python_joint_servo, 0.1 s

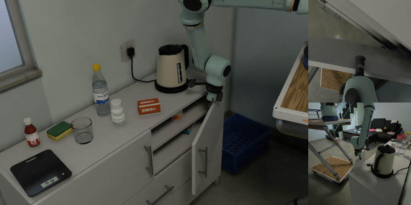R joints -6 85 -30 97 107 35 48, 684 -178 637, 15 9 -98, 52 -85 0, 40. Camera 253 963 1430, 44 -73 -52, -87 -49 -6
arm.servo_j([-0.113, 1.484, -0.515, 1.686, 1.865, 0.619, 0.832])
arm.gripper.move(0.040)

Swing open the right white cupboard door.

arm.servo_j([-0.098, 1.495, -0.535, 1.802, 2.015, 0.681, 0.676])
